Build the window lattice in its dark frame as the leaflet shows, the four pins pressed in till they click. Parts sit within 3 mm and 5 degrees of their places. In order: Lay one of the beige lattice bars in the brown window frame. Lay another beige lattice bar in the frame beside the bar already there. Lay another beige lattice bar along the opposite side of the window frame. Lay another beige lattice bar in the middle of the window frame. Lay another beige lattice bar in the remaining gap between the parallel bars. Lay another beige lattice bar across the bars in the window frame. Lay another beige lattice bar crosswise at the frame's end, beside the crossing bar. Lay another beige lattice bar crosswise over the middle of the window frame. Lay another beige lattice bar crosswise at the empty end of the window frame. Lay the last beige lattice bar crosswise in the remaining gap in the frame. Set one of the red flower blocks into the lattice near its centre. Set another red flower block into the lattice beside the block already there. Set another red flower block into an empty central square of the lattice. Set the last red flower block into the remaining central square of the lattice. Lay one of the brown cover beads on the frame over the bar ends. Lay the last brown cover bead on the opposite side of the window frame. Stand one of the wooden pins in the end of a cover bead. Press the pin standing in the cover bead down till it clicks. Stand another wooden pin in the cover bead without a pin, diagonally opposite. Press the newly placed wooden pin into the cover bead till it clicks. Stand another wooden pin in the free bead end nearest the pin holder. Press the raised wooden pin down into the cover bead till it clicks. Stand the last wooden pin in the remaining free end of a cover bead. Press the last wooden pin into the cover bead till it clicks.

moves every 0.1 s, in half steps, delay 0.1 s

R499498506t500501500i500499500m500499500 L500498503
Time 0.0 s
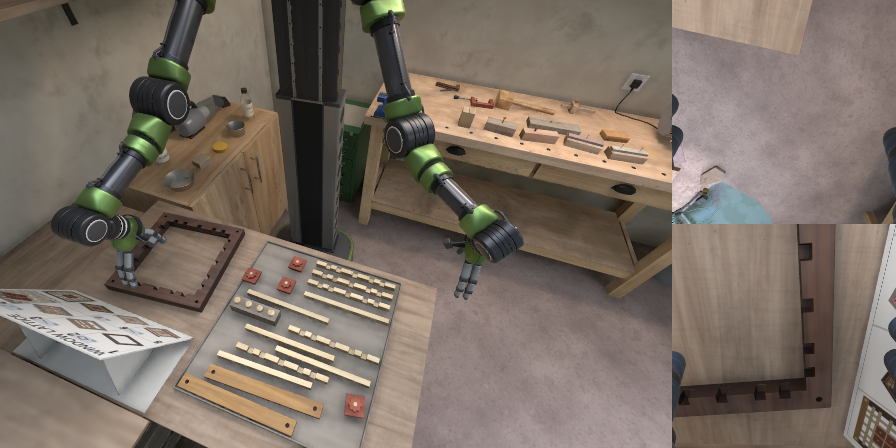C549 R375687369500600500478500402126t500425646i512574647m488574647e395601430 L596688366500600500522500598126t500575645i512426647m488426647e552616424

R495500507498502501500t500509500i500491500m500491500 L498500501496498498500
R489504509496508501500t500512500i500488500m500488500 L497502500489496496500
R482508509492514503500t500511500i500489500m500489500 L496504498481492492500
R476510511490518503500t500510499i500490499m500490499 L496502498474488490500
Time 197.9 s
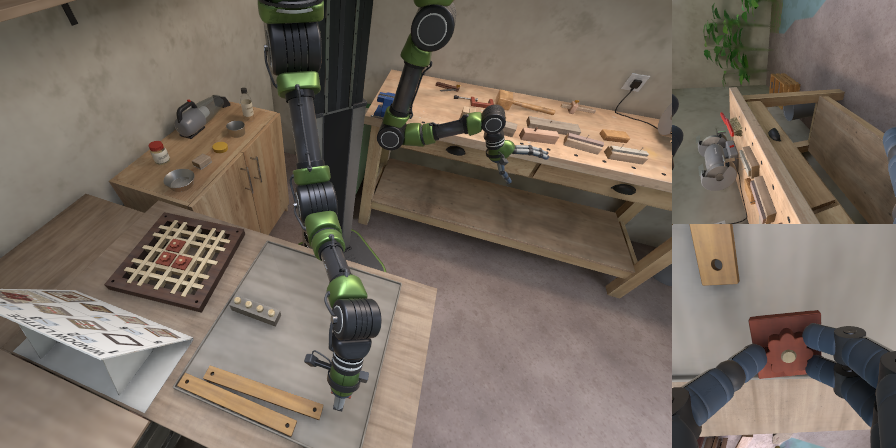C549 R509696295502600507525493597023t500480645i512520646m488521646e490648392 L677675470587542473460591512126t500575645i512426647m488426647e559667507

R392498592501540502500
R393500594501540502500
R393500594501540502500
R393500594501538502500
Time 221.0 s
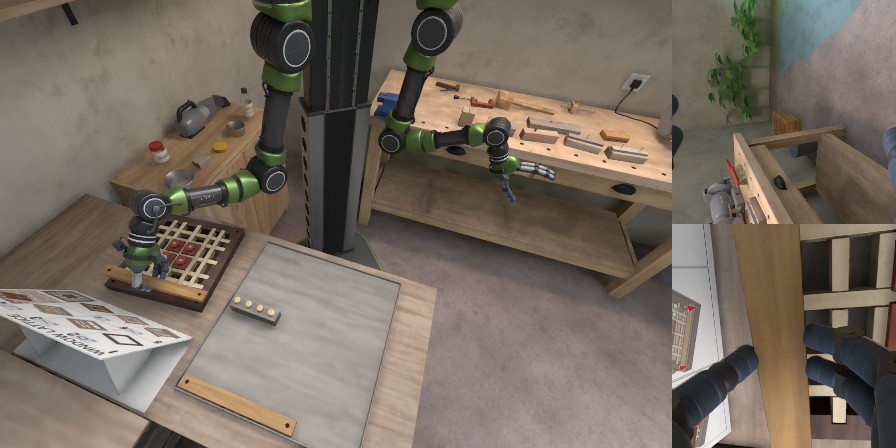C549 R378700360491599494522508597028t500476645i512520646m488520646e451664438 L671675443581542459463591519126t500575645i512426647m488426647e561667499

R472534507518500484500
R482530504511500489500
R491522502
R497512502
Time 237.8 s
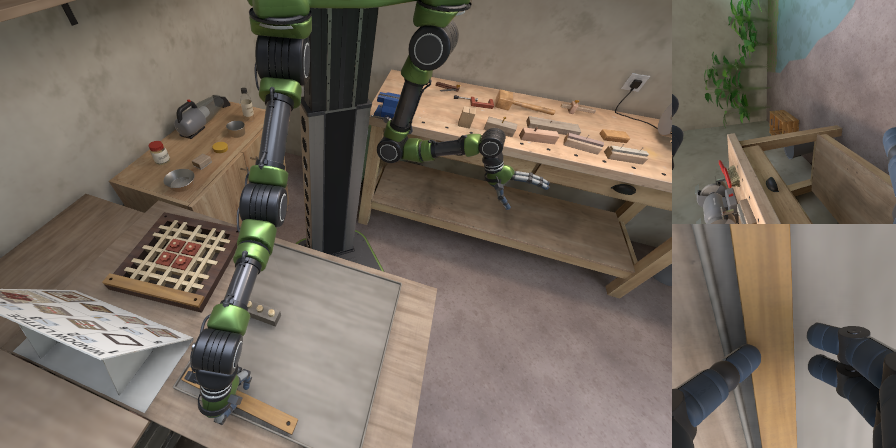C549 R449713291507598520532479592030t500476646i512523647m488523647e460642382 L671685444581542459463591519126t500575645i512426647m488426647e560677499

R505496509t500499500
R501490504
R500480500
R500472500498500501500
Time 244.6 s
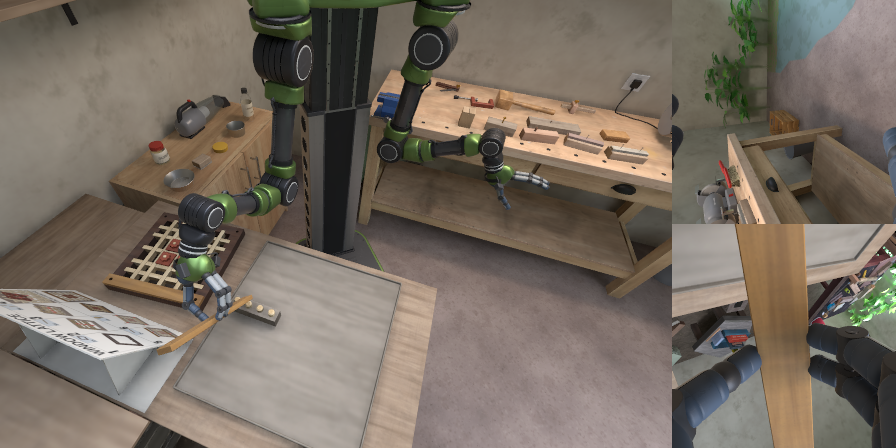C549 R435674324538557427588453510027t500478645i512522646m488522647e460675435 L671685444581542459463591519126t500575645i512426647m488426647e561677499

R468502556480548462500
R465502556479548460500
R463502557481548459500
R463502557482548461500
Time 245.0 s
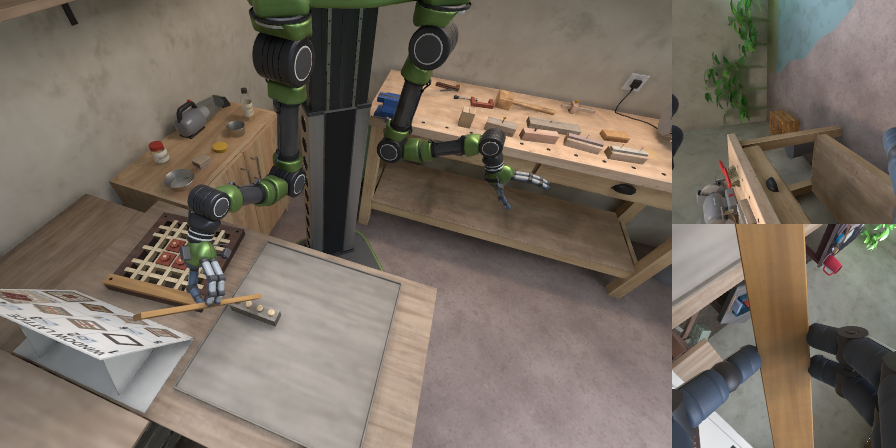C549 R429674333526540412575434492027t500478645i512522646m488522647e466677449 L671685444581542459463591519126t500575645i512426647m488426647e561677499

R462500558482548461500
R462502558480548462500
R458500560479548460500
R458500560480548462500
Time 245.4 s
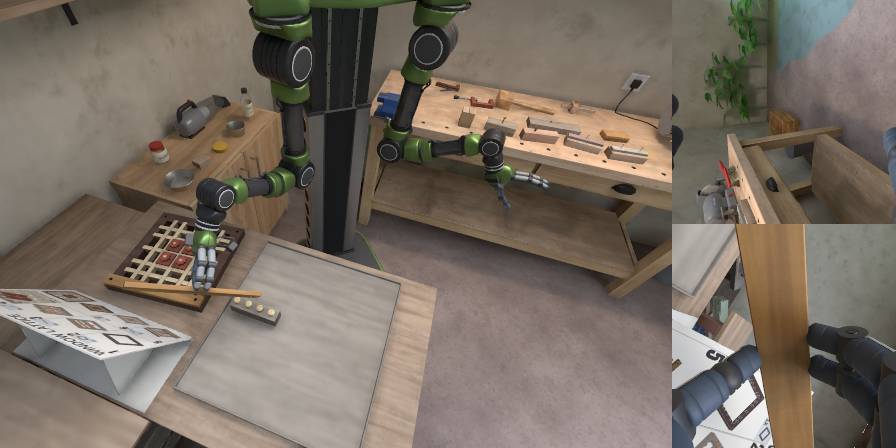C549 R422674342507525404553417482027t500478645i512522646m488522647e472677459 L671685444581542459463591519126t500575645i512426647m488426647e561677499

R457494562481548459500
R457488562482548461500
R457482562481548459500
R455478563482548461500
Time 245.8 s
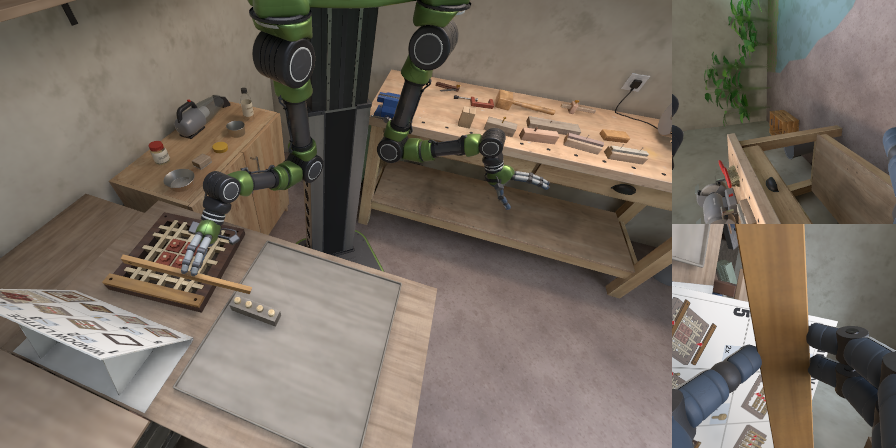C549 R414673353483515403525405481027t500478645i512522646m488522647e479676467 L671685444581542459463591519126t500575645i512426647m488426647e561677499

R455478563482548461500
R457480564482548461500
R458488563481548459500
R458492563481548459500
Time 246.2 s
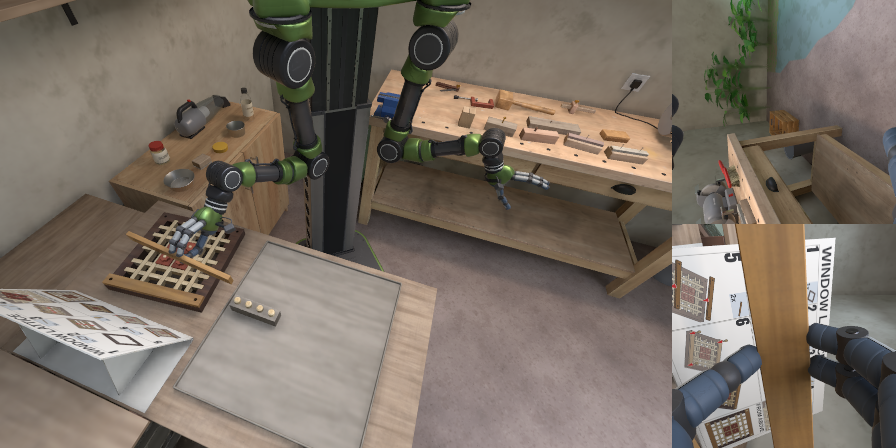C549 R406670364459513410497401488027t500478645i512522646m488522647e484675470 L671685444581542459463591519126t500575645i512426647m488426647e561677499

R458498563482548461500t500517495m500485495
R461502564482548461500
R461508564484548460500
R462512562484548460500
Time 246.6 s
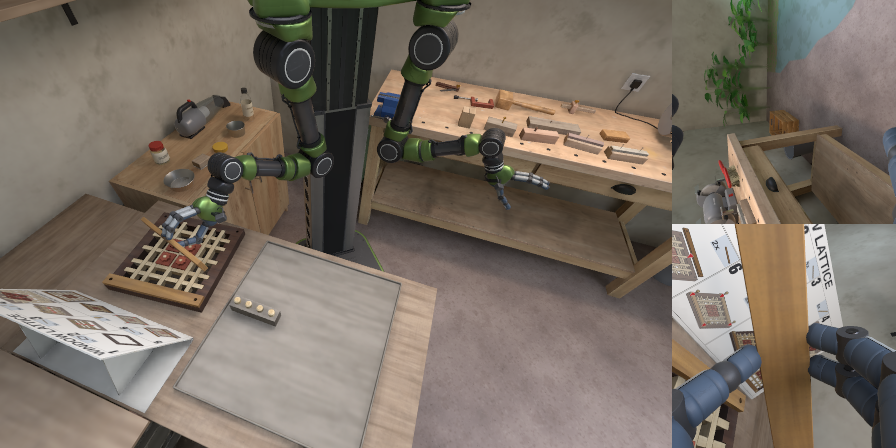C549 R398669375438516423471404503028t500477645i512522646m488522647e488674471 L671685444581542459463591519126t500575645i512426647m488426647e561677499

R465516563484548460500
R467520561484548460500
R468518560484548460500
R471514561484548460500
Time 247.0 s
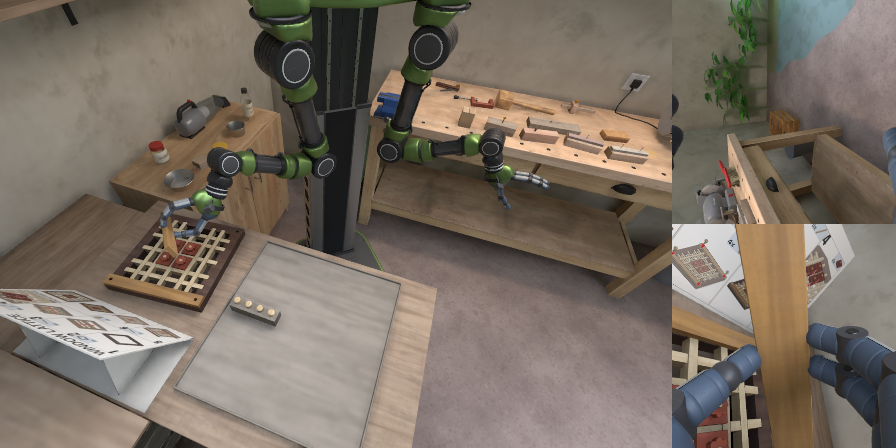C549 R391672386423527442452415523028t500477645i512522646m488522647e490674470 L671685444581542459463591519126t500575645i512426647m488426647e561677499

R474508558484548460500
R479502557484548460500
R480498556485548458500
R482496555485550458500
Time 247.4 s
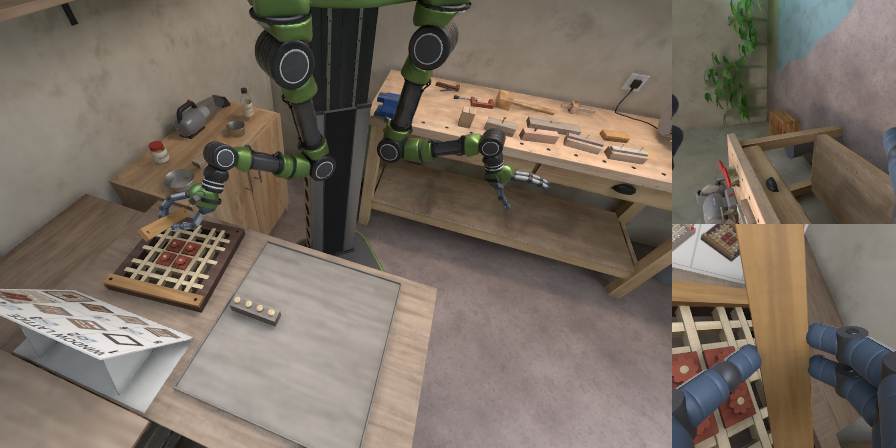C549 R387674397418542462443432546028t500477645i512522646m488522647e489675467 L671685444581542459463591519126t500575645i512426647m488426647e561677499

R485496552485550458500
R488496550485548458500
R490496549485548458500
R493496549487548457500
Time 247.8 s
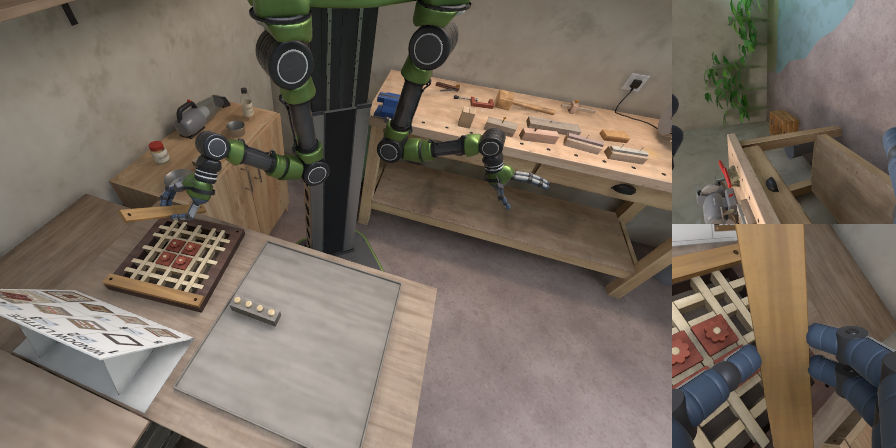C549 R384674406422560481445451568028t500477645i512522646m488522647e484676462 L671685444581542459463591519126t500575645i512426647m488426647e561677499

R497498545488548459500
R498496542488548459500
R501498540488550459500
R502498539488550459500
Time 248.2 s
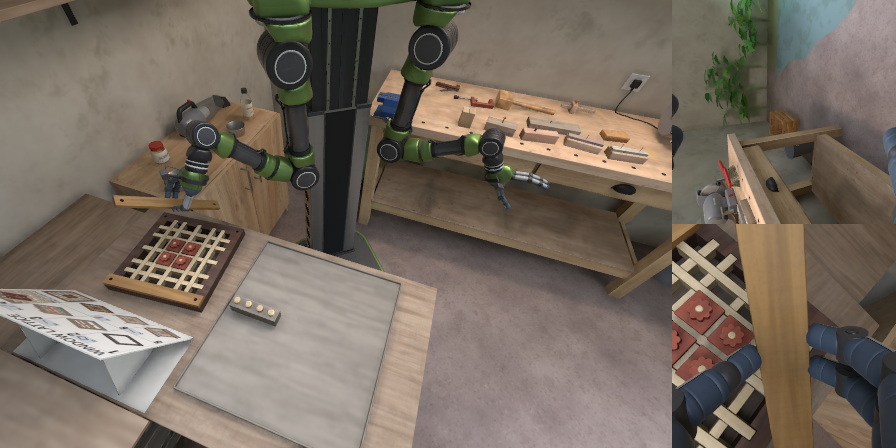C549 R383674414437577496458470585028t500477645i512522646m488522647e475677457 L671685444581542459463591519126t500575645i512426647m488426647e561677499

R506502536487550457500
R506508533487548457500
R508520529488548459500
R508534527488548459500
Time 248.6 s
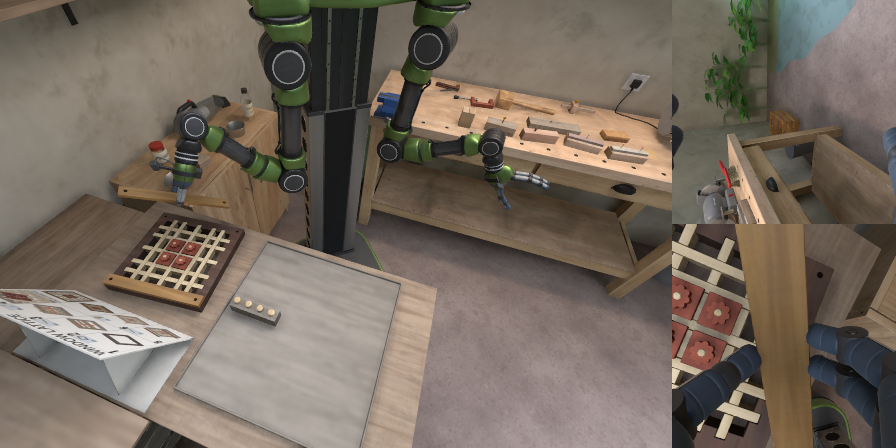C549 R385675421459591505480485597028t500477645i512522646m488522647e467678454 L671685444581542459463591519126t500575645i512426647m488426647e561677499

R511558524488548459500
R510580523488548459500
R509602518490542465500
R508612514492534471500
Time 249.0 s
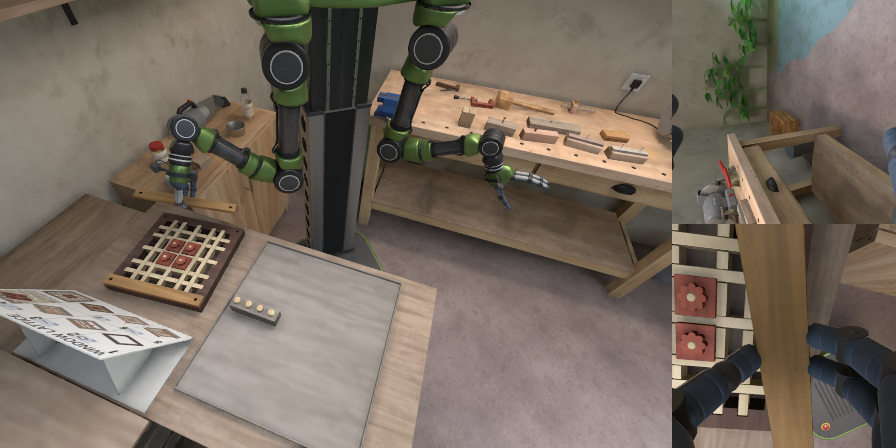C549 R387684425485599507506494600028t500477645i512522646m488522647e465678454 L671685444581542459463591519126t500575645i512426647m488426647e561677499

R507606509495522481500
R505590506497514490500
R504564505499506496500
R501540502
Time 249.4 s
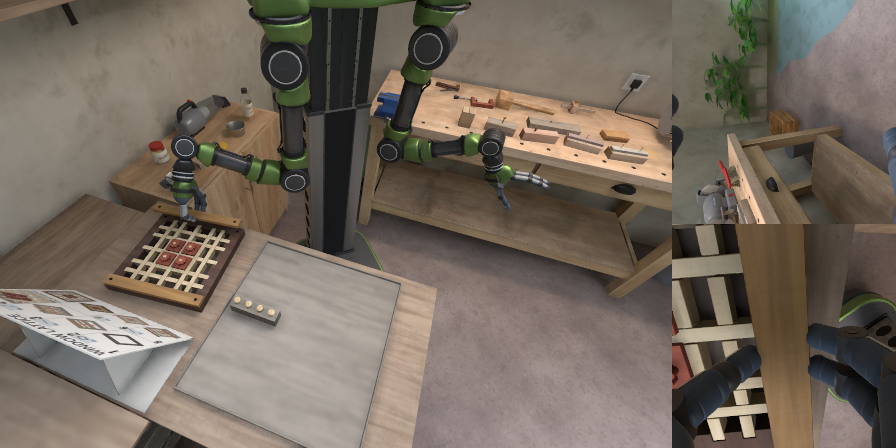C549 R388703427501600504521496598028t500477645i512522646m488522647e471678455 L671685444581542459463591519126t500575645i512426647m488426647e561677499

R501520502
hold
hold
hold
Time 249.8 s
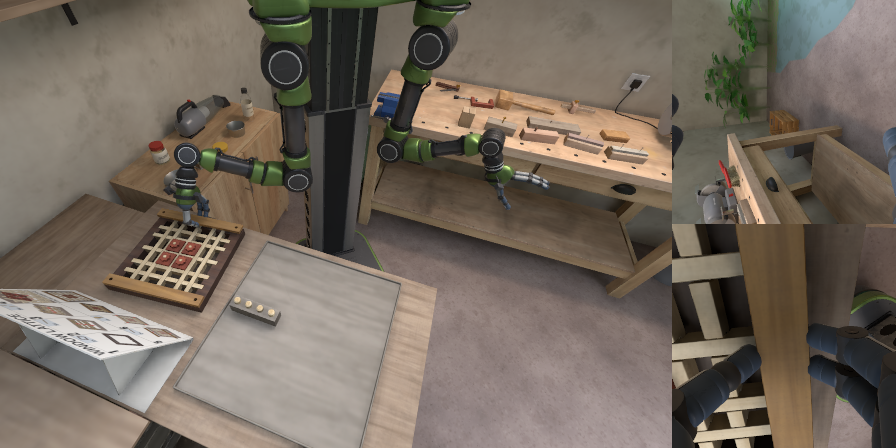C549 R388708427501600504522495597028t500477645i512522646m488522647e473678455 L671685444581542459463591519126t500575645i512426647m488426647e561677499

hold
hold
R500500500
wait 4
R500500500
R500502500
R500506500
R500506500
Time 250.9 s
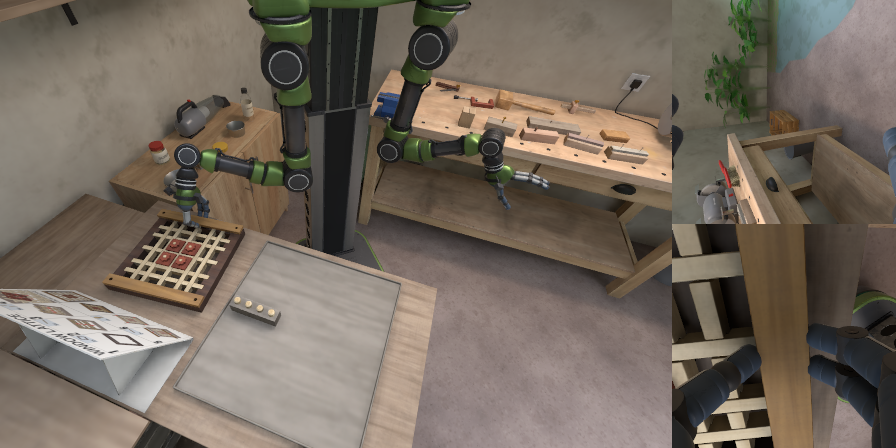C549 R388709427501600504522495597028t500477645i512522646m488522647e473678455 L671685444581542459463591519126t500575645i512426647m488426647e561677499

R500508500
R498506501
hold
hold
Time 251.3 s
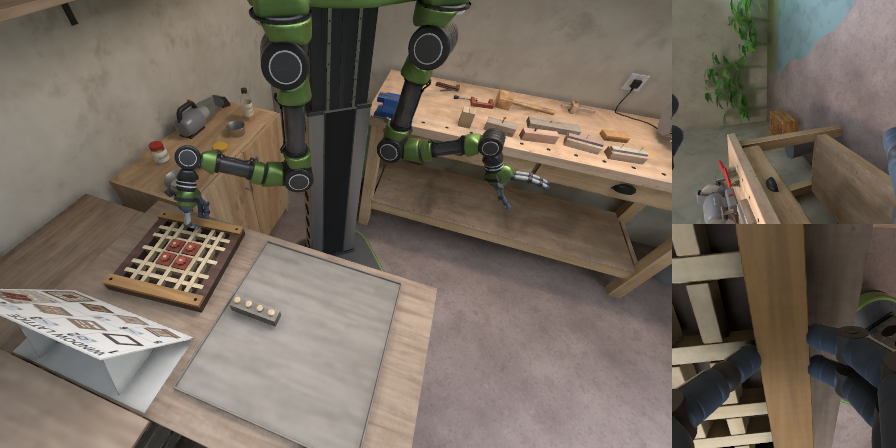C549 R388710426501600504522496597028t500477645i512522646m488522647e473678455 L671685444581542459463591519126t500575645i512426647m488426647e561677499

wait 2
R501502502t500513496i500489497m500488496
Rt500504499i500496499m500496499
R501500502t500499500i500501500m500501500
Rt500498500i500502500m500502500
Rt500496500i500503500m500503500
Ri500503500m500503500
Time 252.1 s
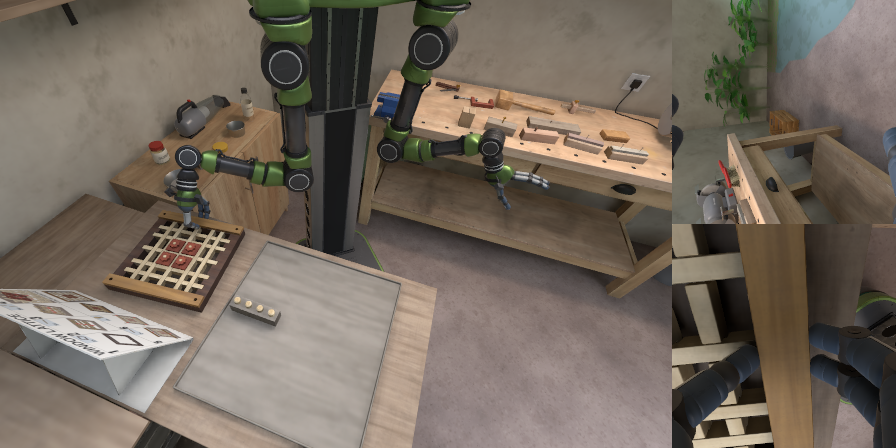C549 R388710427501600504522496597031t500476645i512524647m488524647e473678455 L671685444581542459463591519126t500575645i512426647m488426647e561677499

Rt500497500
Rt500497500
hold
R500496500
R500492500
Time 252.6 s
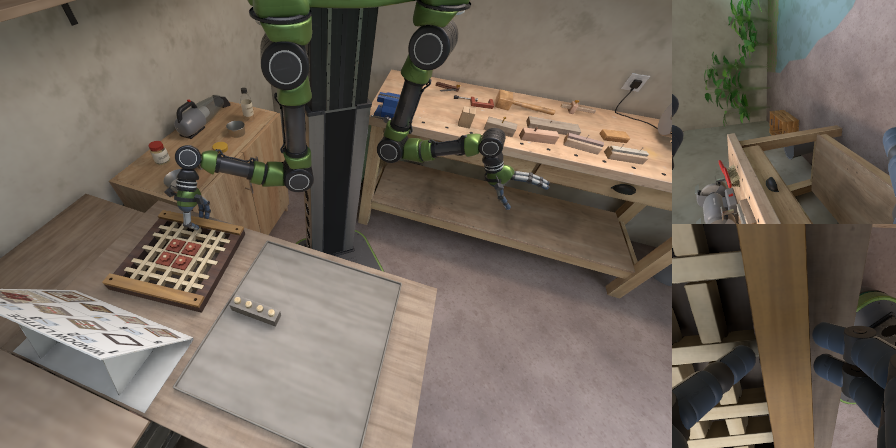C549 R388710427501600504522496597037t500473645i512527647m488527647e473678455 L671685444581542459463591519126t500575645i512426647m488426647e561677499

R498486501
R498482501
R498478501
R501478502
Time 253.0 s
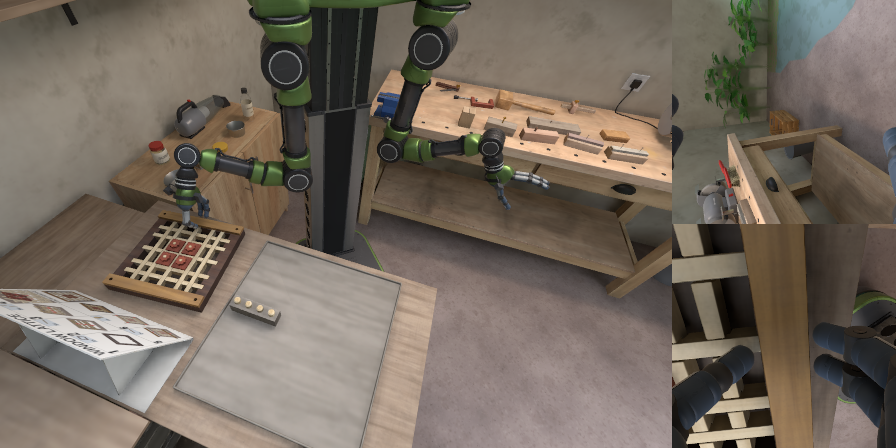C549 R388708426501600504522496597038t500472645i512527647m488527647e473678455 L671685444581542459463591519126t500575645i512426647m488426647e561677499

R501484502t500500501
hold
hold
hold
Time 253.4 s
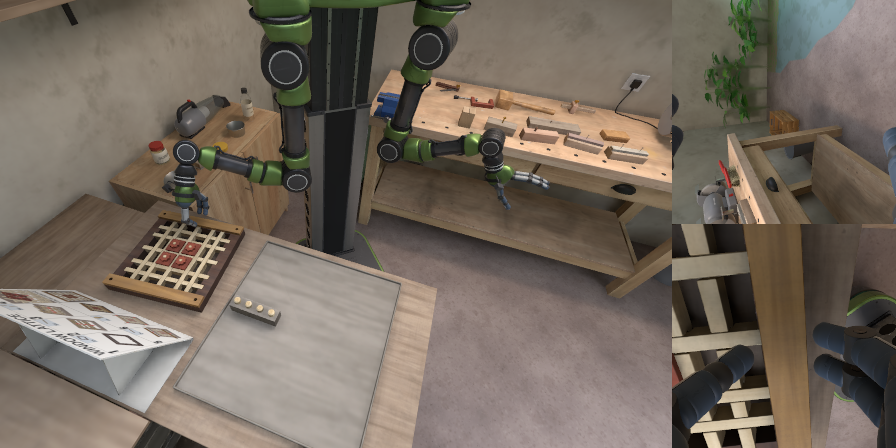C549 R388705427501600504522496597038t500472646i512527647m488527647e472678455 L671685444581542459463591519126t500575645i512426647m488426647e561677499

hold
R505482493t500506500i500494500m500494500
R512466480498498501500
R528462455498494501500t500506500
R545470431500488500500t500505499i500496499m500496499
R563484408500484500500t500501500i500499500m500499500
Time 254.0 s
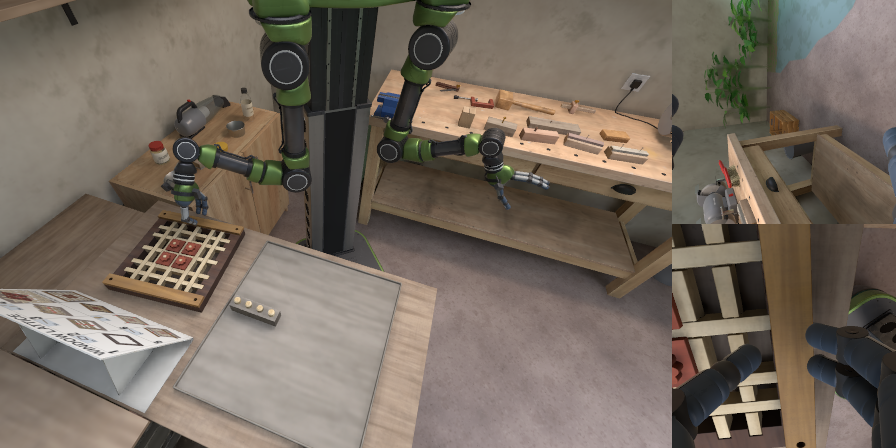C549 R390701423501600504521496598028t500477646i512522647m488522647e471678455 L671685444581542459463591519126t500575645i512426647m488426647e561677499

R570492395500482500500
R574498386497482500500
R574498384497482500500
R576498382497482500500
